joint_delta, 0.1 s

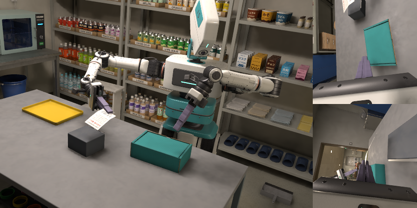R joints 108 76 -119 96 3 34 -6, 575 -255 170, 58 80 -17, -10 -14 -99, 0. L joints 109 32 -90 88 -82 69 -42, 587 60 181, 39 -36 -85, -89 8 -45, 0. Torso joints 309. Base. Camera 1672 304 718, -89 -28 -37, -34 94 9

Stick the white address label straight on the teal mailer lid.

R485490518586501417497499 L517424480469460511557500 B500500500
